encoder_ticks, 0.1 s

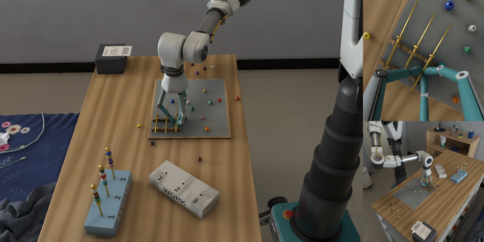R joints 51 44 -76 109 59 -86 -111, 506 -182 830, 0 0 -100, -99 12 0, 2, tips 0 -8 200, 5 5 200, -5 5 199. Torso joints 459. Base. Camera 552 836 1729, -4 -75 -66, -100 9 -4
2628,2551,1185,3288,2723,1074,789,2,0,-8,200,5,5,200,-5,5,199,459,0,0,2048

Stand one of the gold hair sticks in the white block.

2630,2553,1186,3291,2725,1072,789,0,0,0,197,-1,-2,196,0,-1,196,459,0,0,2048
